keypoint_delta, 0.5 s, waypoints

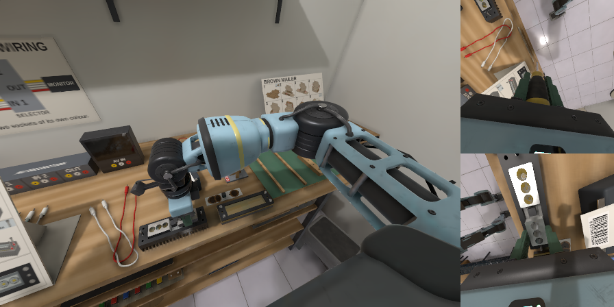R -124 413 228, 0 100 -1, -35 1 94, 33. L -382 213 18, 0 100 1, -24 1 -97, 29. Base. Head -21 39. Camera 473, 0 63 77, 100 0 0

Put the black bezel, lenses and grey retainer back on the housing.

R500507500489501531512500470 L500500500507499528493500472 B500500500
